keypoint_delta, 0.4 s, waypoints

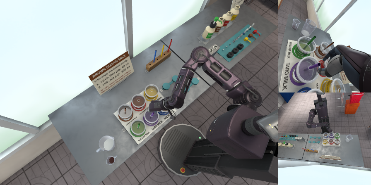R 103 955 264, -3 100 3, -100 -3 2, 15, tips 13 20 104, 13 59 105, 6 36 62, -8 35 53, -19 33 49. Base. Camera 1186, 2 93 38, 100 -2 0

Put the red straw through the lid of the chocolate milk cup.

R540489643504501487498501509t500500500i500500499m500500500r500499502l501499501 B500500500
